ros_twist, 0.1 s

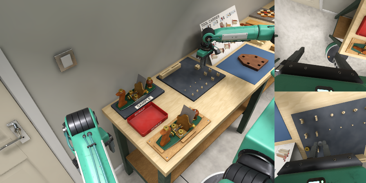R 604 -370 90, 0 0 -100, 8 100 0, 18. L 463 527 260, 0 0 -100, 0 -100 0, 110. Base. Camera 90 627 894, 56 -46 -69, -69 -72 -9

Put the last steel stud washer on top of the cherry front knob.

right_twist: {linear: {x: -0.102, y: 0.209, z: 0.039}, angular: {x: -0.02, y: 0.00, z: -0.10}}
right_gripper: {position: 0.000}
left_twist: {linear: {x: 0.000, y: 0.000, z: 0.000}, angular: {x: 0.00, y: 0.00, z: 0.00}}
left_gripper: {position: 0.110}
cmd_vel: {linear: {x: 0.000, y: 0.000}, angular: {z: 0.00}}
